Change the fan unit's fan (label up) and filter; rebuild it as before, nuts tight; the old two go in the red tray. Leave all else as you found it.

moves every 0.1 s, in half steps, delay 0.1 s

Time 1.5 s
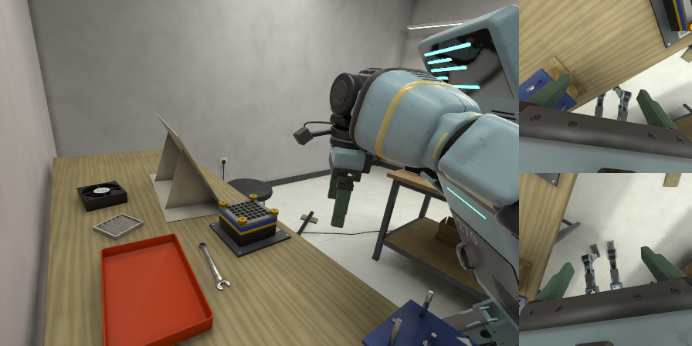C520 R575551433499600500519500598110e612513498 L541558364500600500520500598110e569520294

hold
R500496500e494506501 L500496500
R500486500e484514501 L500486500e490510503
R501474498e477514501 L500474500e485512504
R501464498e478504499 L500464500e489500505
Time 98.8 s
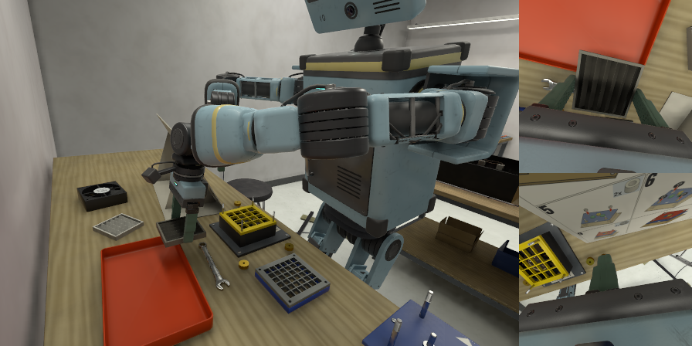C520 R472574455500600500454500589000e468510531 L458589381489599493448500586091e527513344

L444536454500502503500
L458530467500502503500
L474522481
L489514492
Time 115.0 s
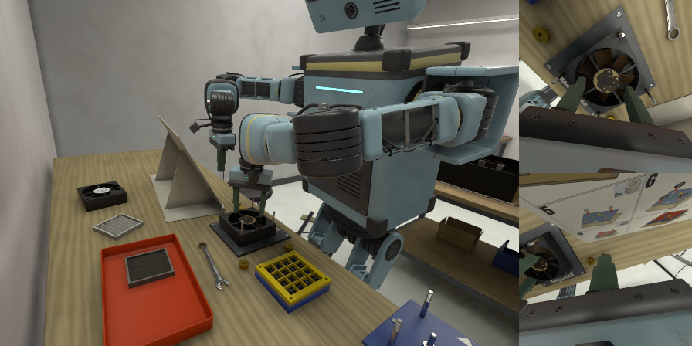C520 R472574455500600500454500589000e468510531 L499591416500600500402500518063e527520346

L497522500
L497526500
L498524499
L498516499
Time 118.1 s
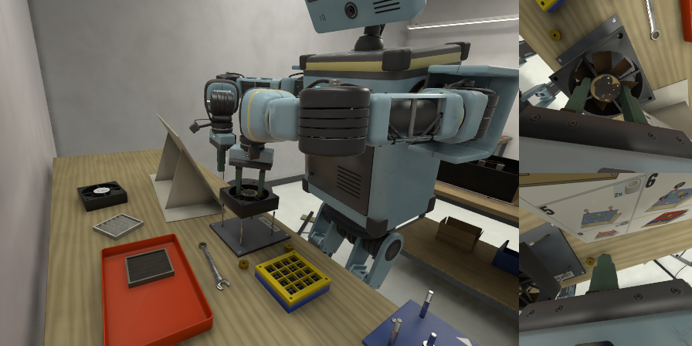C520 R472574455500600500454500589000e468510531 L498576415500600500401500517049e527512344

L473490448
L462492430500502500500
L453494416500504500500
L447496409
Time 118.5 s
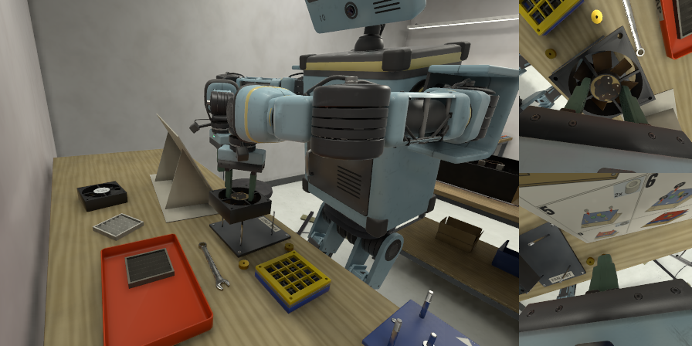C520 R472574455500600500454500589000e468510531 L491574402500600500402500519049e530511338

L450498409500502500500
L452504410500502500500
L451510412500504500500
L451518412
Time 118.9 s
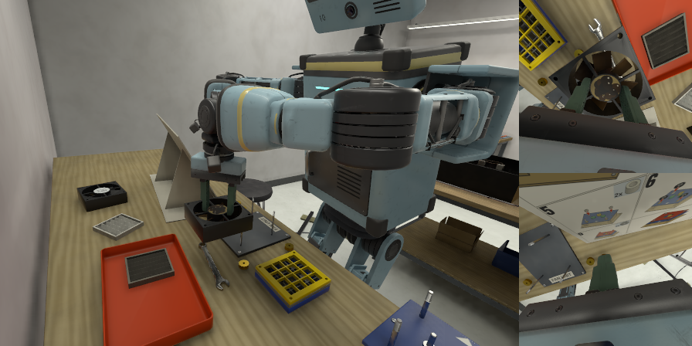C520 R472574455500600500454500589000e468510531 L480575382500600500402500521049e536511330

L452524413499502502500
L452530413499502502500
L451532415499504502500
L453534419
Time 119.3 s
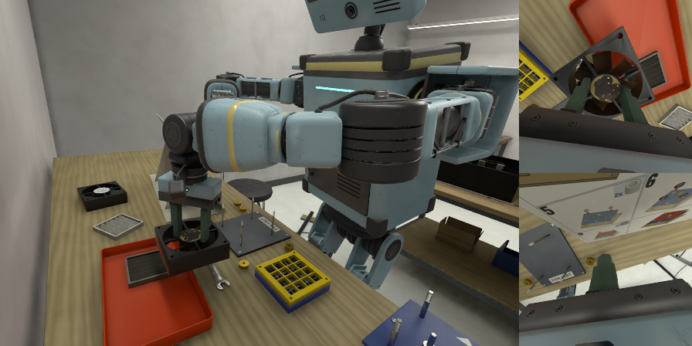C520 R472574455500600500454500589000e468510531 L469581363500600500403500523049e537514328

L455532423500502500500
L463528436500502500500
L471524452499502502500
L483518473499502502500
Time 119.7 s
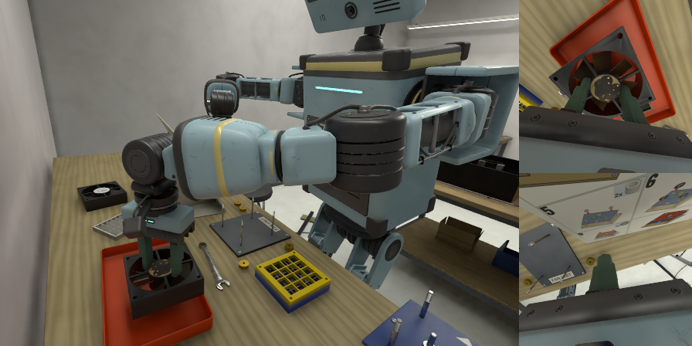C520 R472574455500600500454500589000e468510531 L460588347501600500403500525049e535518332

L493510490
L497502498
hold
hold
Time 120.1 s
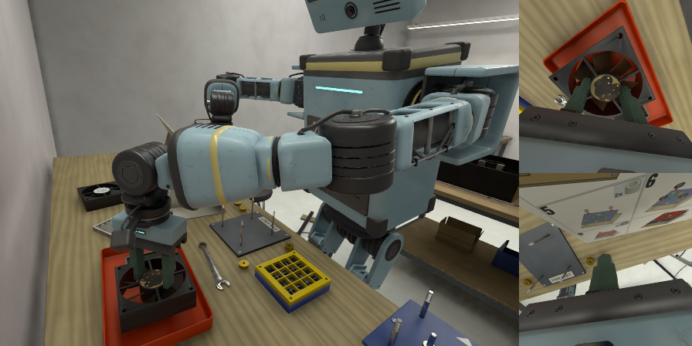C520 R472574455500600500454500589000e468510531 L459591345500600500403500526049e534520334

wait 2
L499500502500502500500
L499504502500504500500
L499508504500504500500
L499508504500504500500
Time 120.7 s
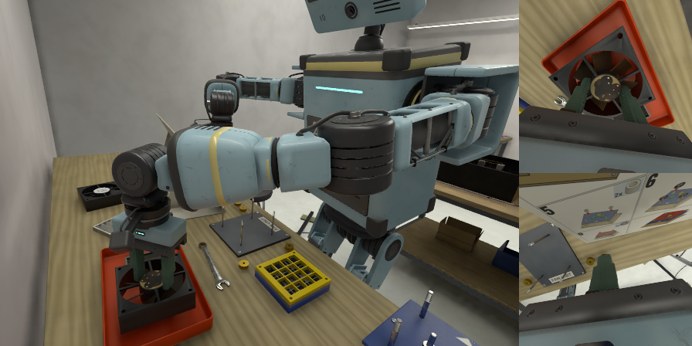C520 R472574455500600500454500589000e468510531 L459592345500600500404500528049e534521335

L499508502
L499510502
L500510500
L500508500
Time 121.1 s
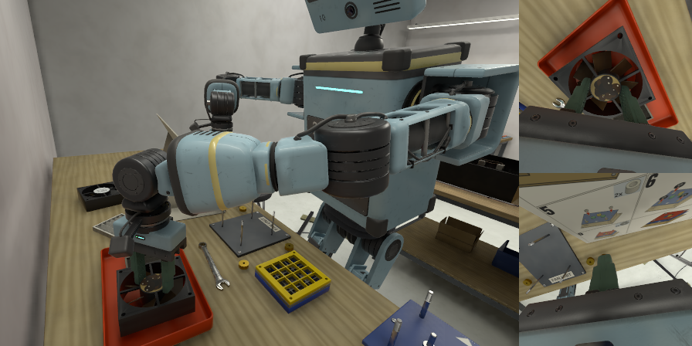C520 R472574455500600500454500589000e468510531 L458594346500600500404500529049e533522336

L500508500
L500510500
L500510500
L500508500
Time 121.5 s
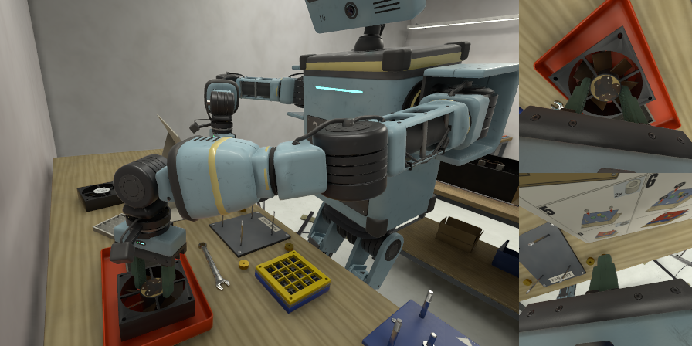C520 R472574455500600500454500589000e468510531 L458596345500600500404500529049e533523336

L500508500
L500510500
L500510500
L500508500
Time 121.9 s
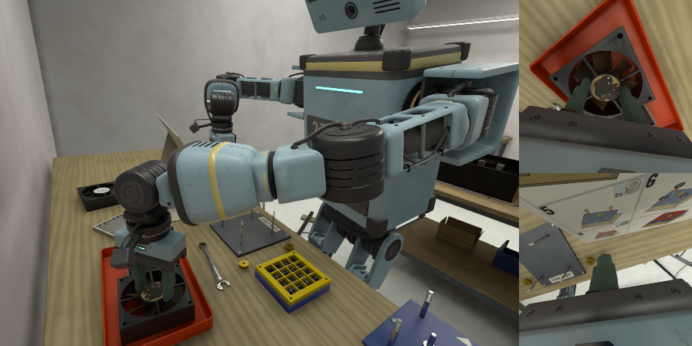C520 R472574455500600500454500589000e468510531 L458599345500600500404500529049e533525337

L500498500
hold
hold
hold
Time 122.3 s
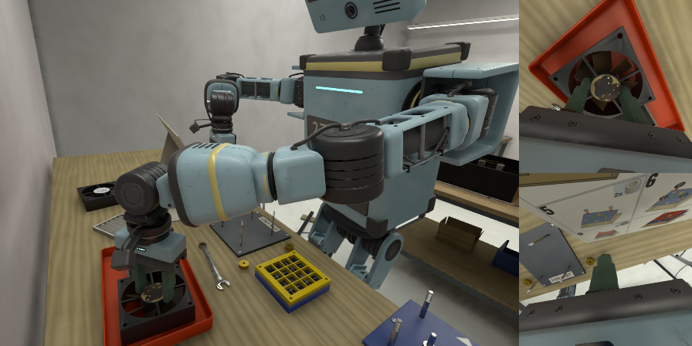C520 R472574455500600500454500589000e468510531 L458599345500600500404500529049e533525337

hold
hold
L500498500500500500513
L500500500
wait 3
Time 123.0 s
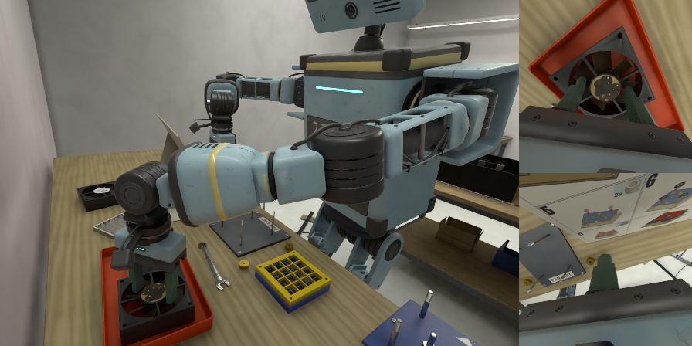C520 R472574455500600500454500589000e468510531 L458599345500600500404500529062e533525337

hold
R496490505500506500540 L500492500
R489478512500514500540 L503484502500502500500
R481458523500526500540 L516474505500504500500
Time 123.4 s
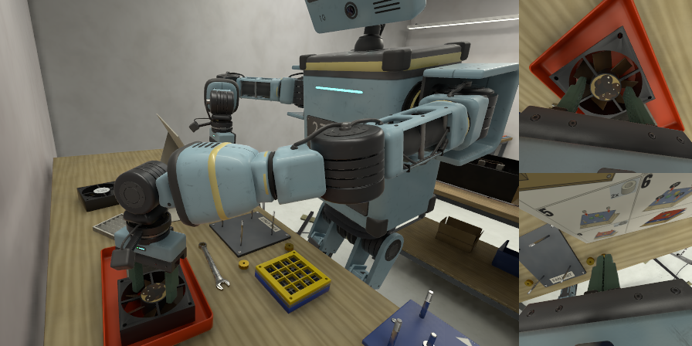C520 R471573455500600500457500590007e468510532 L458598345500600500404500529062e533525337

R471442533500538500540 L534470505500508500460
R466428540502548501533 L557468507500516500460
R463420544502554501500 L578470512500520500460
R459414547500556500500 L594474517500524500460
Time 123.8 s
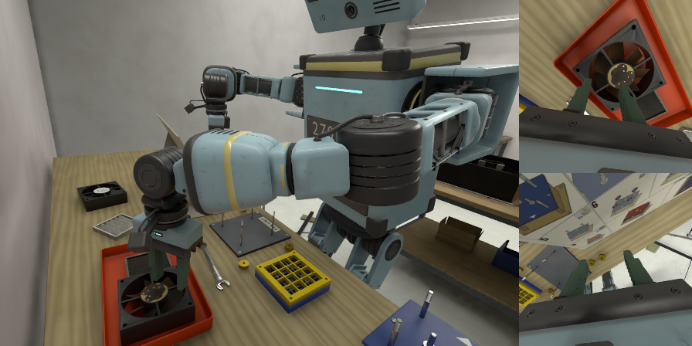C520 R465559463500600500486500599062e472506539 L468592347500600500407500538037e539521328

R457412548500556500500 L603476518501528498470
R460418545503554500500 L606480518501528498500
R462424542503552500500e516476519 L607480519501528498500
R471440533502540501500 L607478519501528498500
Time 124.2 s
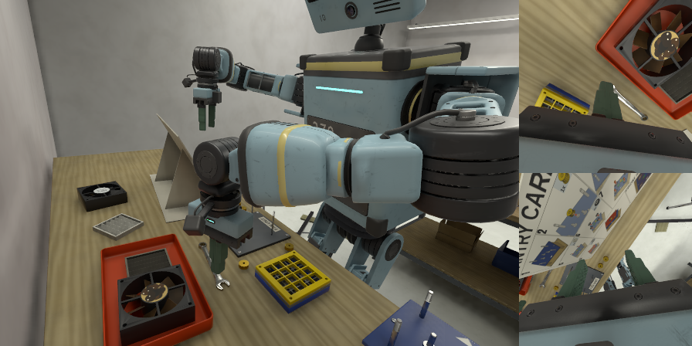C520 R456541473500600500528500596062e477501545 L490586351499600500417499555000e554517314

R481458523502526501500 L606478518501528498500
R489480512500514500500 L606478518501528498500
R495494504 L605478520501528498500e564482473
L597480516500526497500
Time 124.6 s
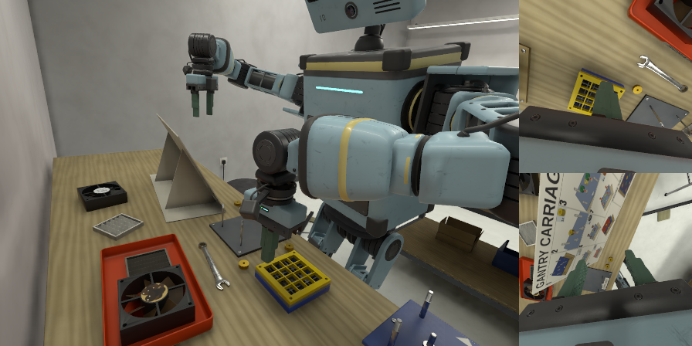C520 R452533478500600500545500589062e479498547 L513581355499600500430499572000e569514305

L584484514498524499500
L559488511500516500500
L537492507501510498500
L518496503
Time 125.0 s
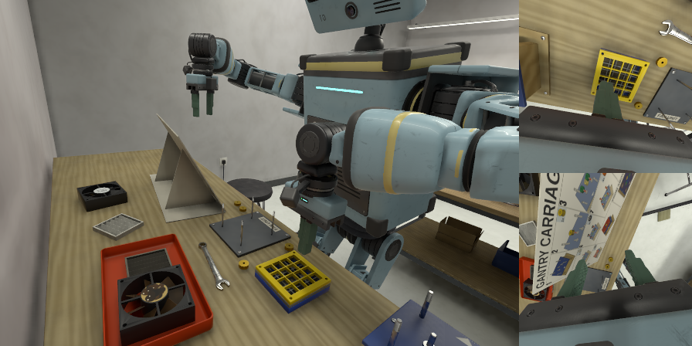C520 R452533478500600500545500590062e479498547 L529578358499600500442499581000e581511302

hold
hold
hold
B501498506
B503495518
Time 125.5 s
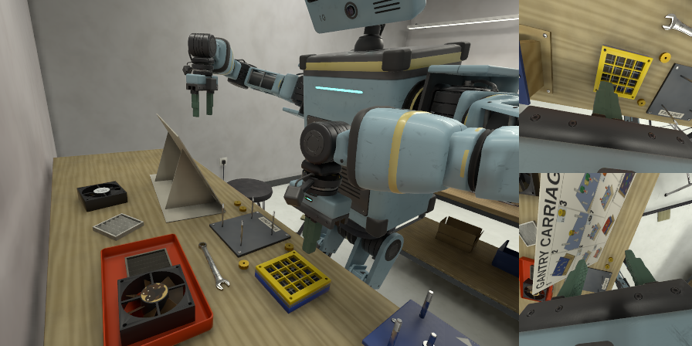C520 R452533478500600500544500590062e479498547 L530578358500600500443500582000e582511301

B506491533
B509487546
B512483556
B513481564
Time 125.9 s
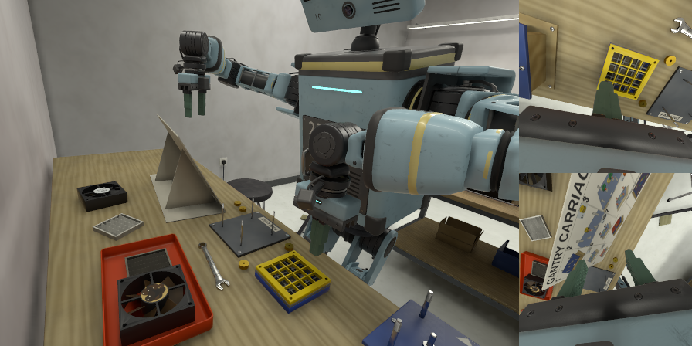C520 R446533468500600500536500593062e466498540 L534578356499600500436499576000e591511304

B514480570
B515479574
B515479573
B514480569
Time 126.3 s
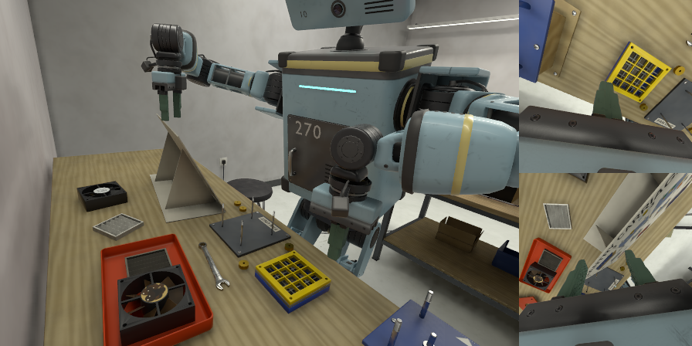C520 R433533445500600500516500599062e438498520 L543578354499600500421499561000e609511315

B513482564
B511485555
B509488545
B506491533
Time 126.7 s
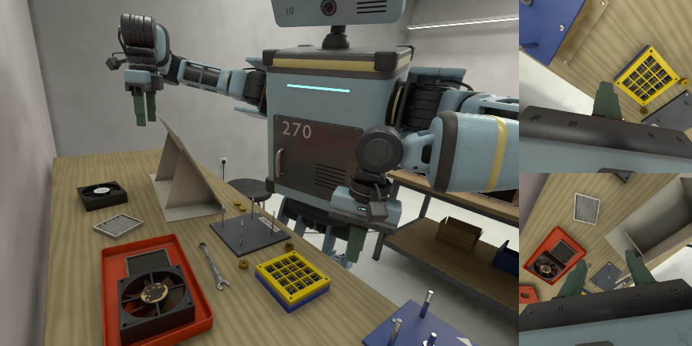C520 R425533420500600500495500600062e413498491 L552578353500600500410500543000e626511330

B503494519
hold
L502500501
hold
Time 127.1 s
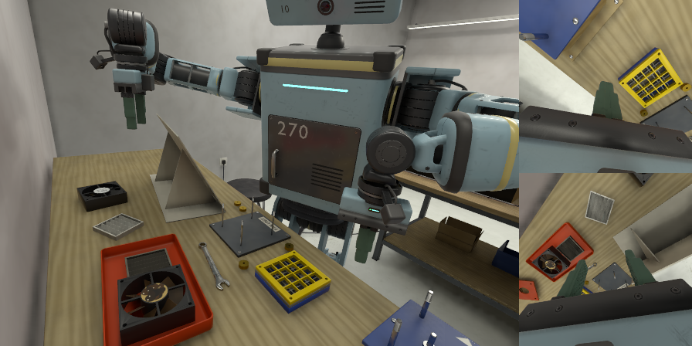C520 R424533413500600500490500599062e410498486 L554578354500600500408500539000e628511333

hold
hold
hold
hold
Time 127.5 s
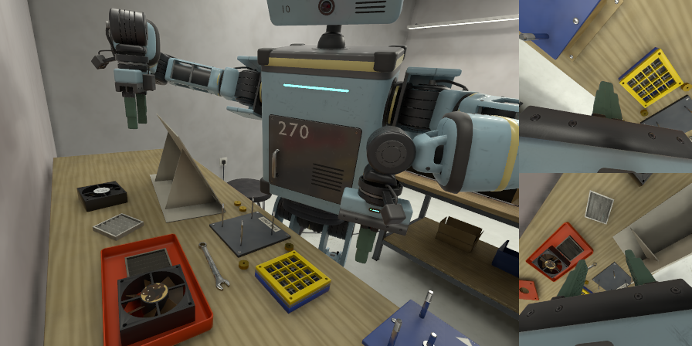C520 R425533414500600500490500599062e410498487 L554578354500600500408500539000e628511333

hold
R494508505
R485520511
R470536520500502500500
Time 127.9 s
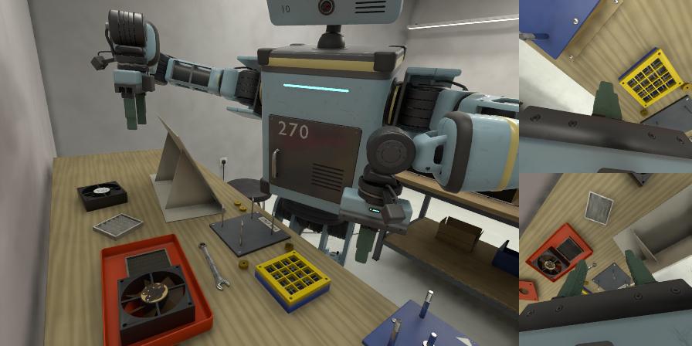C520 R424534414500600500490500599062e410498487 L554578354500600500408500539000e628511333

R458550531500504500500
R446566540500506500500
R441574544500506500500
R437576546500506500500
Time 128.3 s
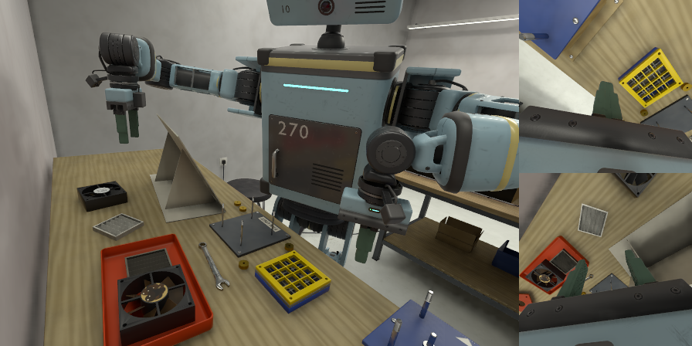C520 R412549423500600500494500600062e412505499 L554578354499600500408500539000e628511333

R437576546
R437576546499504502500
R437576546499506502500
R435576544500506500500
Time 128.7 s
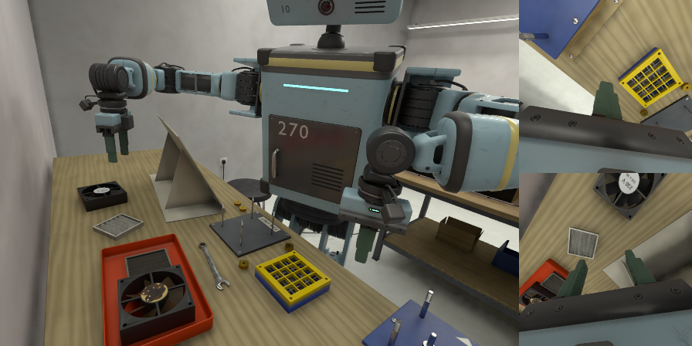C520 R398566433500600500497500600062e415508508 L554578354499600500408499539000e628511333

R438576544500506500500
R437576546
R438574544500504500500
R443566540500506500500
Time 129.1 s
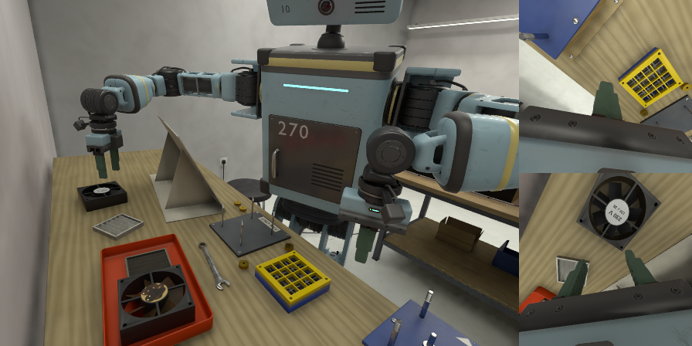C520 R386580442500600500500500600062e416510510 L554578354499600500408500539000e628511333

R452558535499506502500
R465542524
R477526515
R490512507
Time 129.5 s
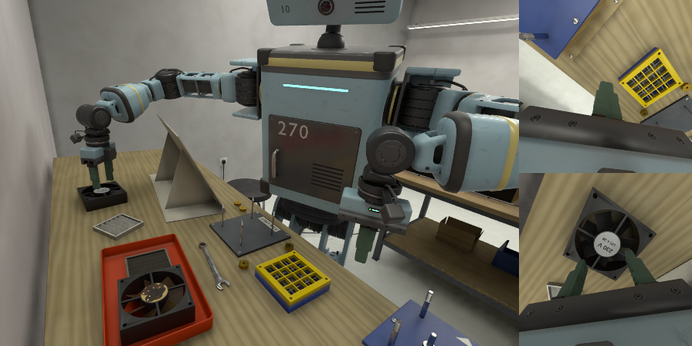C520 R376592449500600500503500600062e416511509 L554578354500600500408500539000e628511333

hold
hold
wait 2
R497502500
R494506501
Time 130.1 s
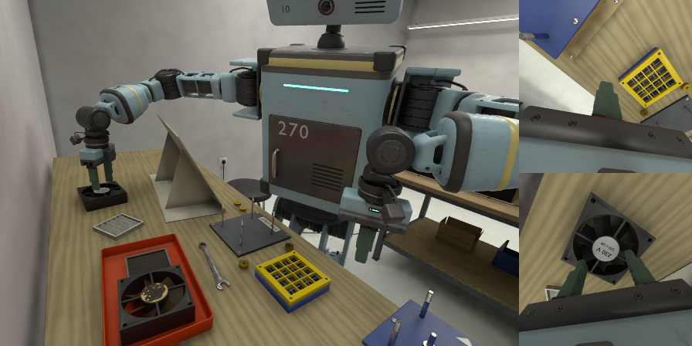C520 R376592449500600500503500600062e416511509 L554578354500600500408500539000e628511333

R490512503
R490518503
R492522504
R496522502
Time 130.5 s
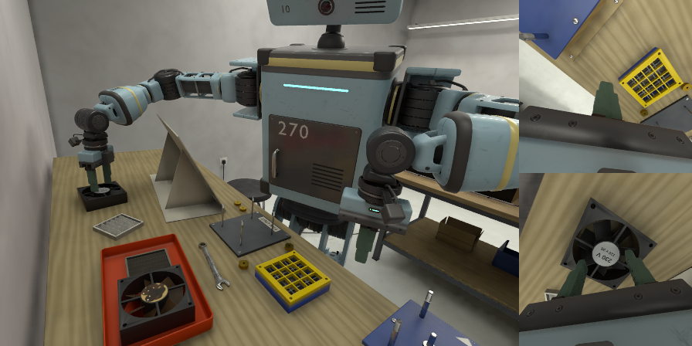C520 R374595449500600500503500600062e415512508 L554578354500600500408500539000e628511333

R499516502
R500510500
R500506500
hold
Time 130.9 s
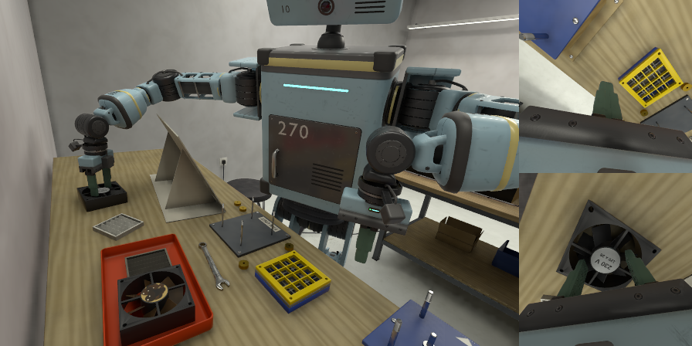C520 R373599450500600500503500600062e415513507 L554578354500600500408500539000e628511333

hold
R500498500500500500476
hold
R500500500
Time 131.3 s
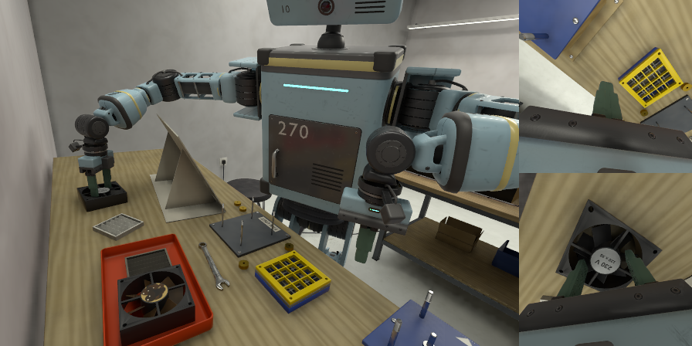C520 R373599450500600500503500600048e415513507 L554578354500600500408500539000e628511333

hold
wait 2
R500496500
R500488500
R500474500
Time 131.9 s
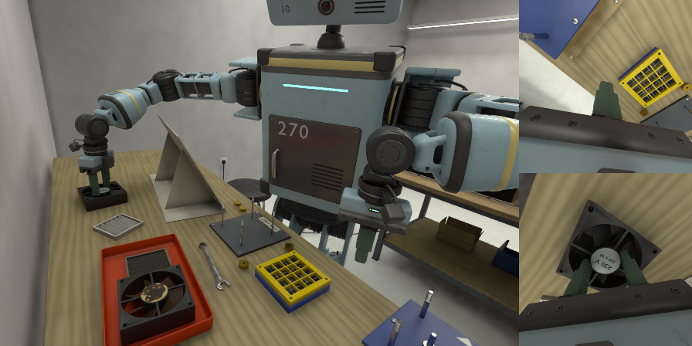C520 R373598450500600500503500600048e415513507 L554578354500600500408500539000e628511333

R500464500
R500458500
R501460498
R501470498
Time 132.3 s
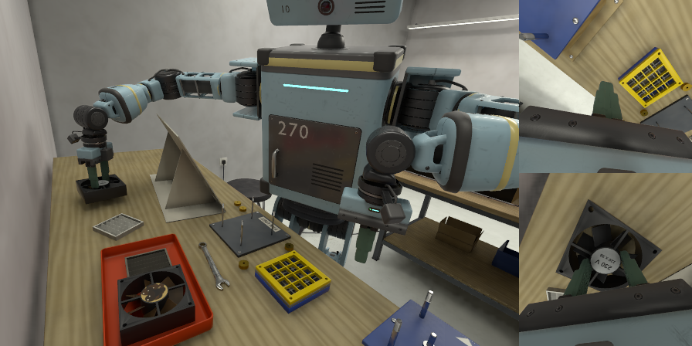C520 R374590450500600500503500600048e416511510 L554578354500600500408500539000e628511333

R500482500
R500490500
hold
hold
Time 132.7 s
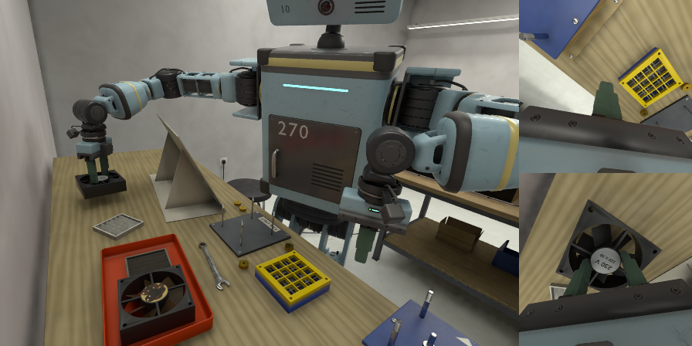C520 R374588450500600500503500600048e416511510 L554578354500600500408500539000e628511333

hold
R506496495
R514494488500498500500
R525490476500496500500
R536488467500496500500
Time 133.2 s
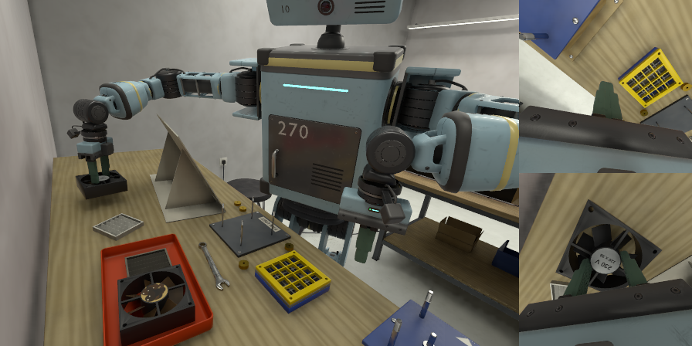C520 R376587447500600500502500600048e416511510 L554578354500600500408500539000e628511333

R550482455500494500500
R563478444500492500500
R572476436500492500500
R578474431500492500500
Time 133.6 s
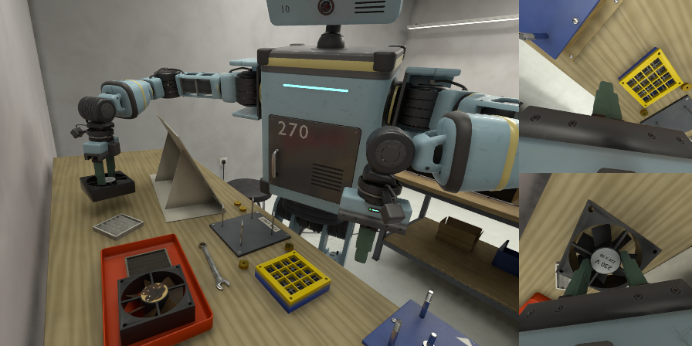C520 R389583435499600500497500600048e415511506 L554578354500600500408500539000e628511333

R579474429501490498500
R579474429501490498500
R581476430500490500500e484498444
R582476431500490500500
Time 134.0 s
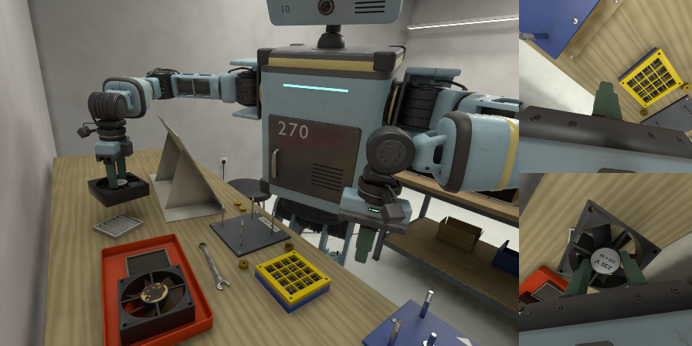C520 R405578422500600500491500600048e412512499 L554578354500600500408500539000e628511333

R585478438500492500500
R589482446498492499500
R591486453498490499500
R596488456500490500500e495498432
